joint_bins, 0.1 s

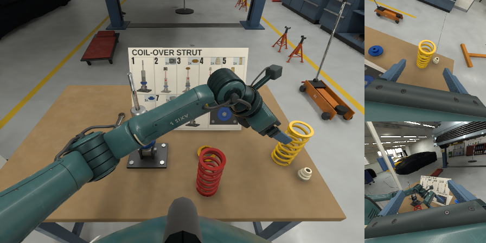R joints 2 53 79 135 -58 84 2, 252 -332 479, 77 64 -7, 64 -77 2, 110. L joints 59 -6 -63 84 -122 63 -6, 438 -242 184, 13 -75 -64, -98 -18 0, 95. Torso joints 311. Base. Head 0 45. Camera 111 0 522, 71 0 -71, 0 -100 0

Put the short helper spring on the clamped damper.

128 128 128 128 128 128 128 255 128 121 126 117 127 124 125 221 128 128 128 128 128 128
